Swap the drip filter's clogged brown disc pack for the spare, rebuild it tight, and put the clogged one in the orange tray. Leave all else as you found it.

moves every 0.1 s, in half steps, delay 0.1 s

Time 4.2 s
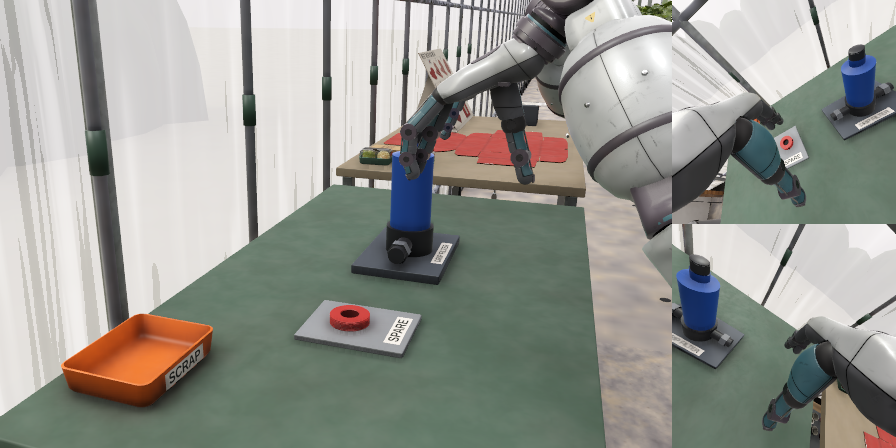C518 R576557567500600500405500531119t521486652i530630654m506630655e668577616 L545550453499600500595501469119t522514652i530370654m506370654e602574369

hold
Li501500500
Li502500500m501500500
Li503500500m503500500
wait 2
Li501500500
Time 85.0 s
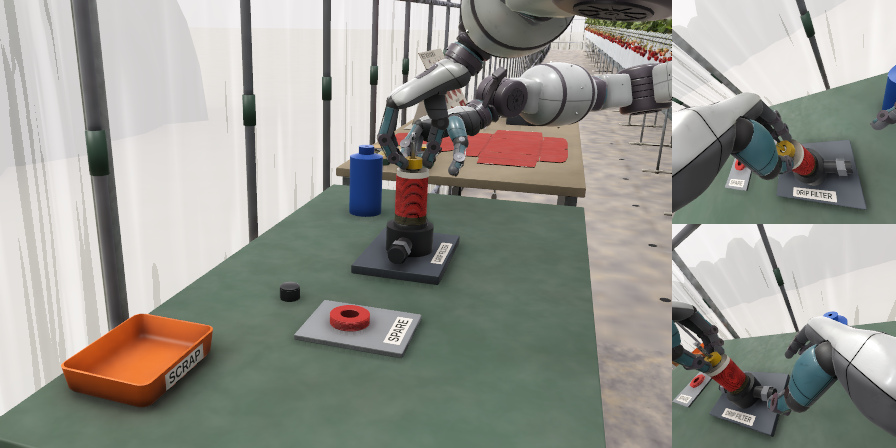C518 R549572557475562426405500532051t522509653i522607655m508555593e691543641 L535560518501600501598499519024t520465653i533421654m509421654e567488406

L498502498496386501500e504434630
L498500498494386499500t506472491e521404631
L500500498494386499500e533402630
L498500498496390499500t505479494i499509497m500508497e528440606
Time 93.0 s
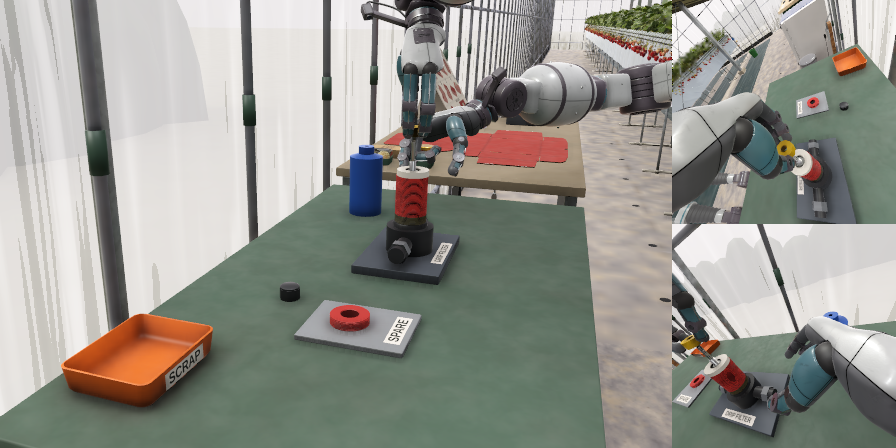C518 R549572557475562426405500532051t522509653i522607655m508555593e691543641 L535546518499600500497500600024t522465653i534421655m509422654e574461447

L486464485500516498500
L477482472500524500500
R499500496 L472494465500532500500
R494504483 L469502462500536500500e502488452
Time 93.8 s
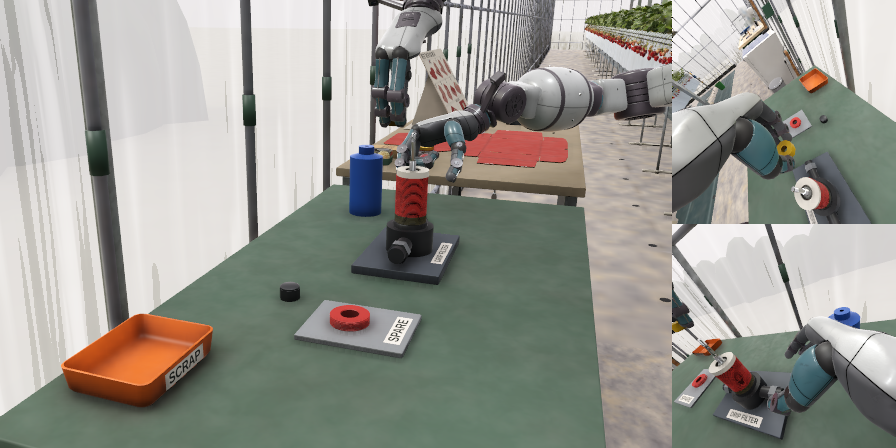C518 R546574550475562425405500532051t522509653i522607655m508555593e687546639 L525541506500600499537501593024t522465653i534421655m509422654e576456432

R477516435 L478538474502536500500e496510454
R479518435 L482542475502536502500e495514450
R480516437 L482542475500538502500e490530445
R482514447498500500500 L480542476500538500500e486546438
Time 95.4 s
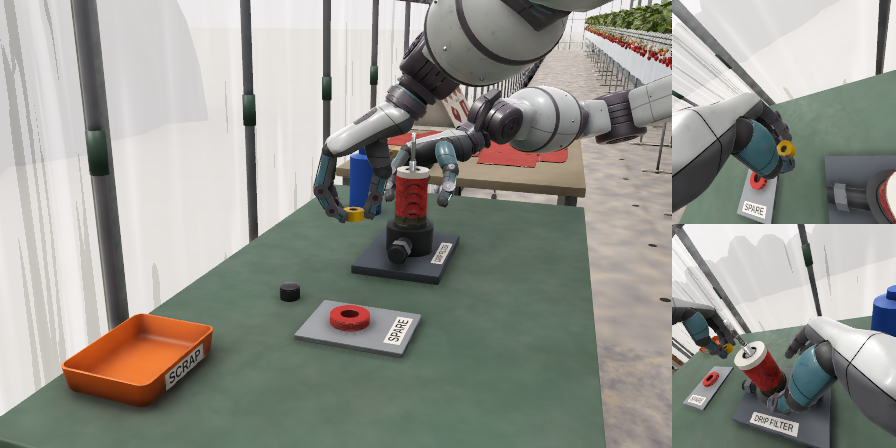C518 R539579529475561425405500532051t522509653i522607655m508555593e672558629 L508575486500600499600500508024t522465653i534421655m509422654e574481388

L480542474502536502500e511528459
L480544476502536500500e512524461
L483544479502538500500e509528467
L487544487502538500500e509540465
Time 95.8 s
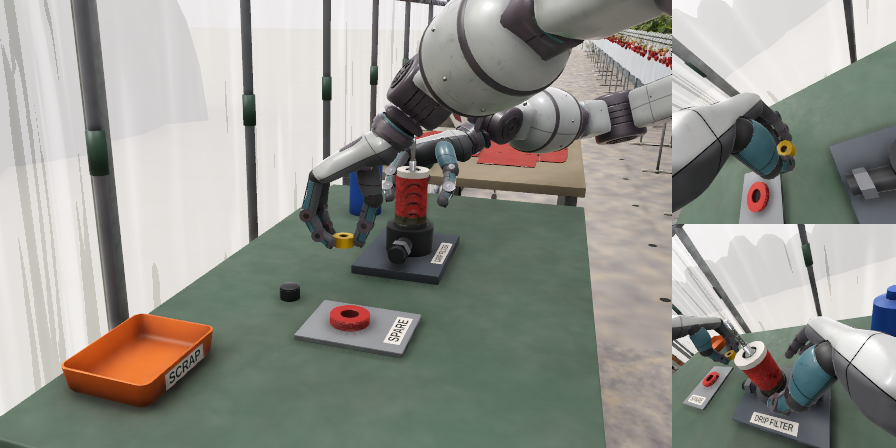C518 R539579529475561425405500532051t522509653i522607655m508555593e672558629 L505583481500600499599500485024t522465653i534421655m509422654e576486380

Re500500500 L492550490502536500500e506554470
L495550495502536500500
L498550498502534500500
L498540500502528500500t502470490m500510496
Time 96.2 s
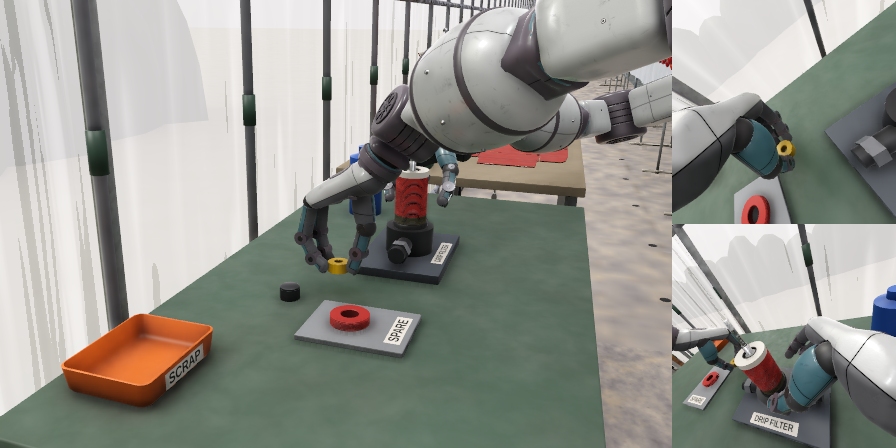C518 R539579529475561425405500532051t522509653i522607655m508555593e672558629 L503594479500600499590500455024t522465653i534421655m509422654e577494374

L500530500502520500500
L500524500
L500520500
L500512500500500500500
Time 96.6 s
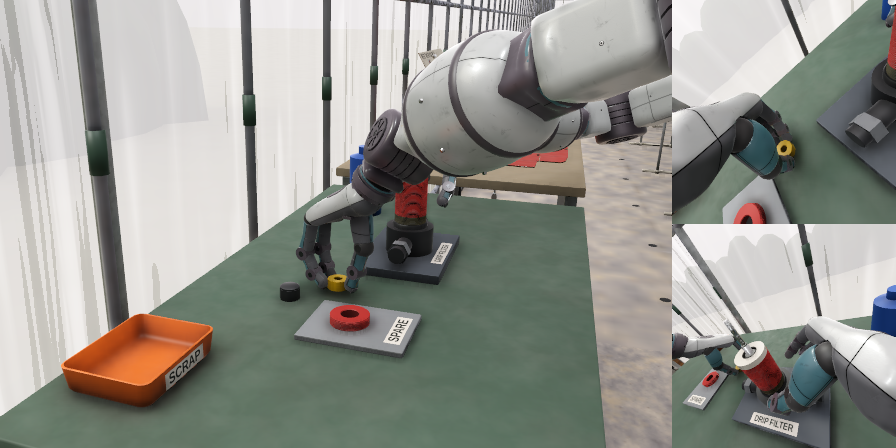C518 R539579529475561425405500532051t522509653i522607655m508555593e671558629 L503600479500600500584500445024t522465653i534421655m509421654e577498374

hold
hold
R495504489t500503500i500497500 Lt501485496i499507498m500506498
R493506479t500504500i500496500 Lt500501500i500501500m500501500
R491508469t500515499i501484499m500500497 Li500499500m500499500
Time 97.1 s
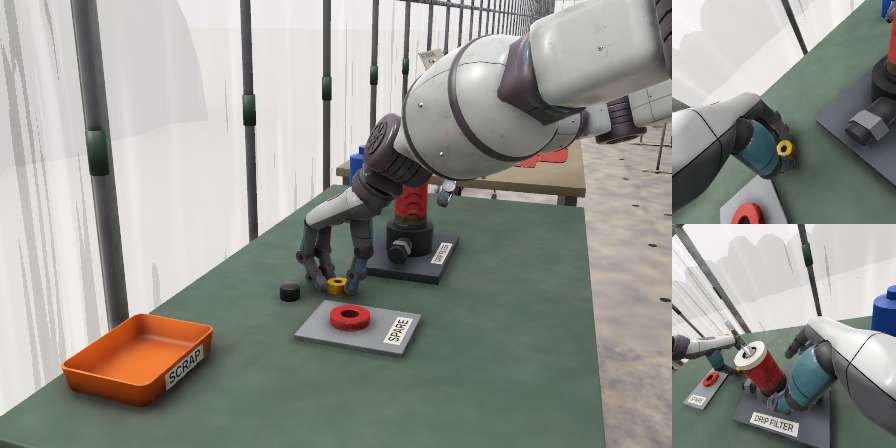C518 R539580528475561425405500532050t522510653i522607655m508555593e671559628 L503601479500600500584500445024t521465653i534421655m509421654e577499374

R491506467t500501500i500499500m500499500
R491506467m500500501 Lt500499500i500499500m500499500
R492506475t499499500i499499500 L500498500t500501500i500499500m500499500
R495504485t500506500i500491500e492508492 L500484500t500504500i500494500m500495500e502486500
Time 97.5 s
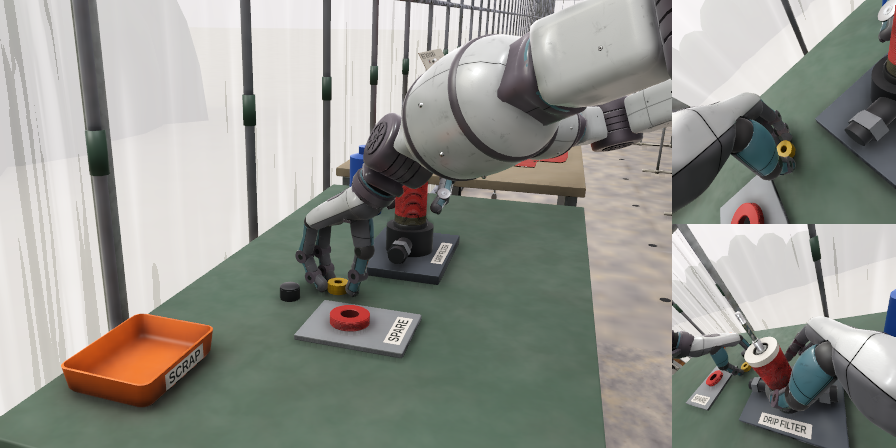C518 R537581522475561425405500532042t522515653i522601655m508554592e667562624 L503601479500600500584500445028t521468654i534419655m509420655e577499374

Rt499510500i500488500e496498499 L500466500t500507499i499490499m500490499e503476497
Rt500511500i501489500 L500440502t500509500i499489500m500488500e508468492
Rt500506500i500502500 L500424502t500507500e511466487
Rt501513498i502485497m500500498 L500432500m500496500e510472490
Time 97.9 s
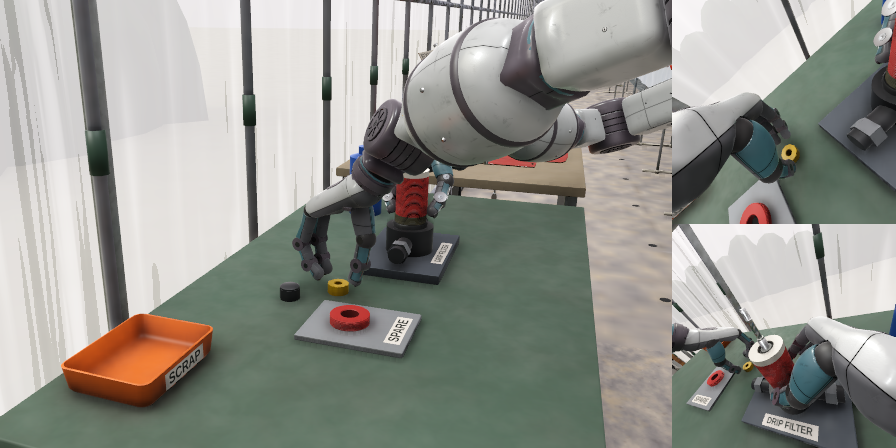C518 R536582520475561425405500532032t521521654i521594655m508554593e666563623 L503595479500600500584500445043t521474653i534410654m509410654e578495373

Rt503529493i505468492m500499496 L500454498t500501500e507478494
R500500500502500500500t504541487i507455485 L500480498
Rm500500496
Rt504543486i508455484m500500496
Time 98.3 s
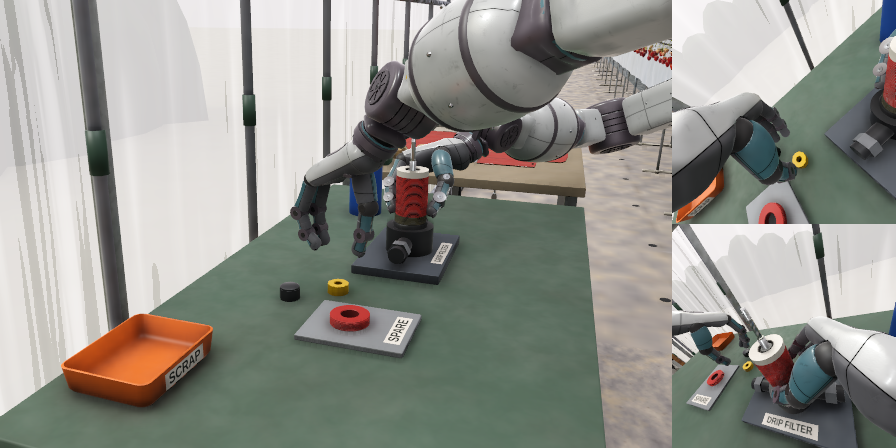C518 R536582520475562425405500532029t521523653i522592654m508554590e666563623 L503584479500600500584500445051t521478653i534407655m509407654e579490372

Rm500500496
Rm500500496
Lt500504501i499494501m500505498
Rm500500496 Lt500514502i496482502m498524485
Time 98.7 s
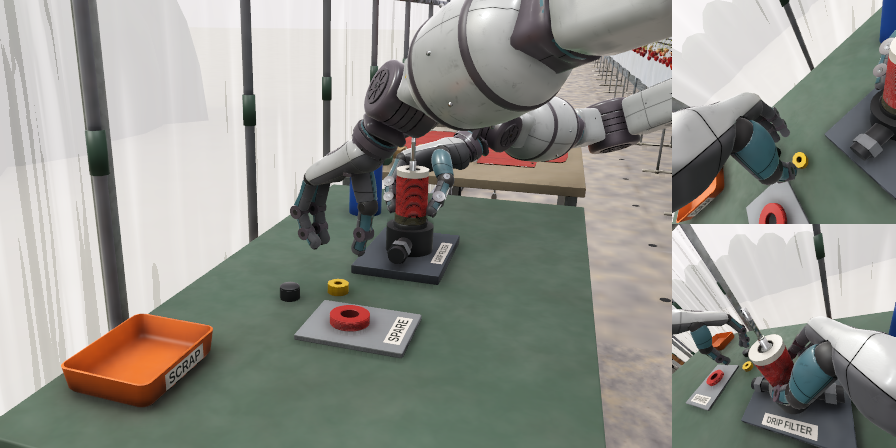C518 R537582520475562425405500532029t521524653i522592655m508554585e665563623 L503584479500600500584500445050t521478653i534407655m509406654e579490372

Lt500527501i492475501m498533465
Rm500500496 Lt501530498i491473498m500531447
Lt500522497i492481496m501516460
Rm500501498 Lt500511497m501504476
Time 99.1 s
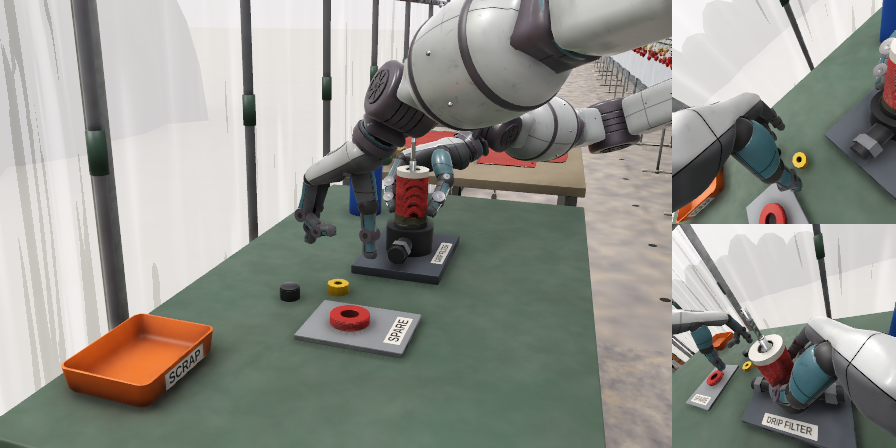C518 R536582520475562425405500532029t521524653i522592655m508554581e665563623 L503584479500600500584500445071t521503655i526381656m507441618e579490372

Lm501501491
hold
R500498500 L502498500t500494501i500501500
R500490500 L506494501504498499500t500490501i500504501
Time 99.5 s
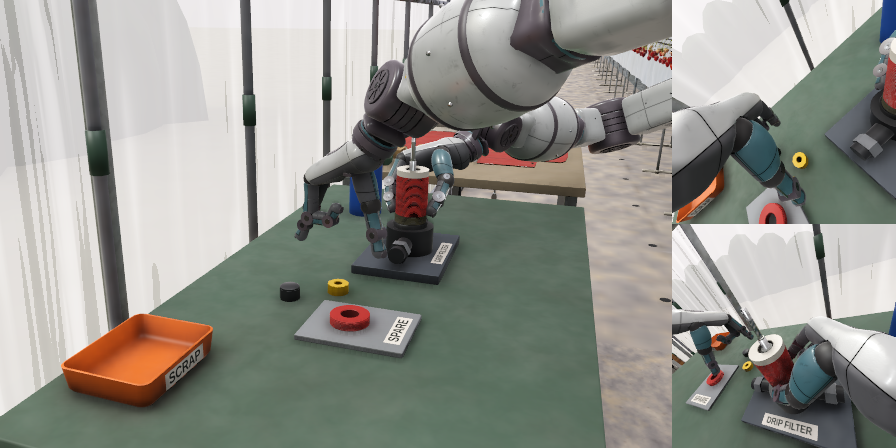C518 R536582520475562425405500532029t521524653i522593655m508555579e665563623 L503584479500600500584500445085t521513652i522371653m509446594e579490372

R500480500 L513490501508494498500t500487501i500507501
R500468500 L521484501513488495500t500488500i500509501
R500456500 L529478502519484494500t500489500i500510501
R500448500 L535474500523480493500i500510500
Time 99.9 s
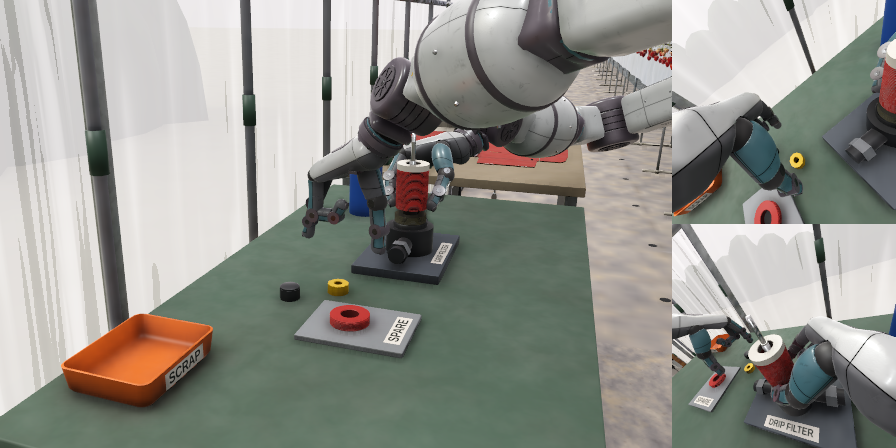C518 R536579520475562425405500532029t521524653i522592655m508555579e665561624 L505583480501600503585501448070t522502653i522377654m509446593e581490369

R500446500e490474508 L537472502525480492500t500494500i500511500
R500448500e490472508 L539472501525478490500t500492500i500504500m500500499
R500448500e489474507 L540474503525478490500t501481500i501515501m500500497
R500448500e489476507 L544482505526480490500t500499500i500503500m500499500
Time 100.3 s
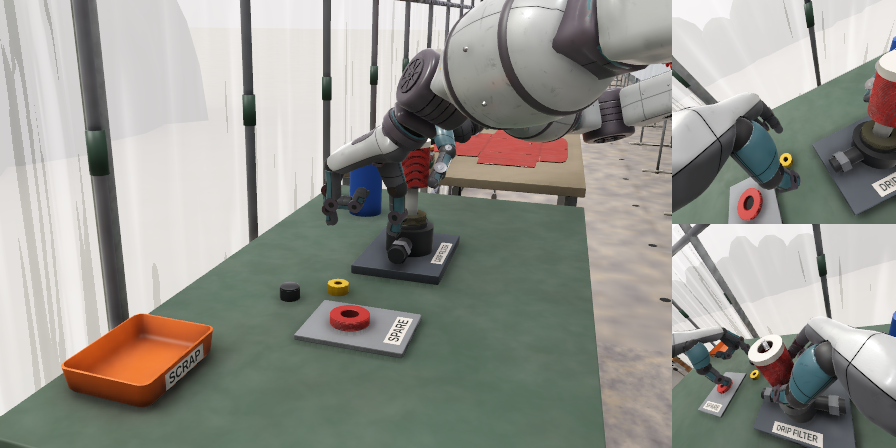C518 R536567520475562425405500532029t521524653i522592655m508555579e663556625 L513576481505597523593504463052t522491653i522391654m509446593e586493360

R500450500e491476506 L546490504527480492500i499501500m500500501
R498458500e493480506 L546496504525478492500t499509500
R500468500e495484503 L546498506525478492500
R500484502e497492503 L546504506525480490500
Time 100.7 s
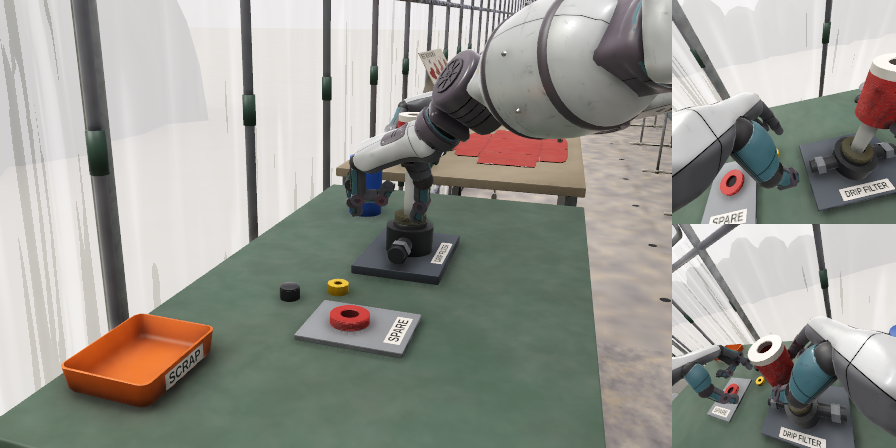C518 R536557520475562425405500532029t521524653i522592655m508555579e660552626 L522573483505591541598504479048t522488653i521394655m509446593e591498352

Re500498502 L542502505523482493500t500501500
L533504503515488495500
L521500503509492496500
L511502502505496497500
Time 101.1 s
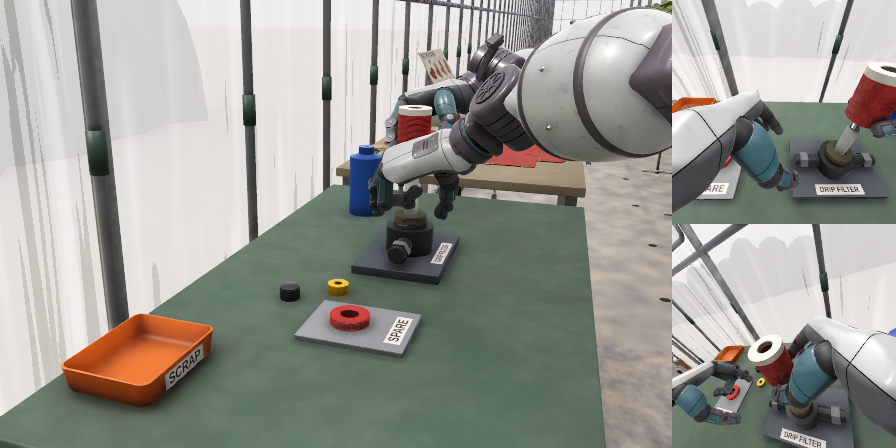C518 R536555520475562425405500532029t521524653i522592655m508555579e660551626 L531573484504583555600501492050t521490653i521394655m509446593e596503347

R500500500
hold
hold
R500490500
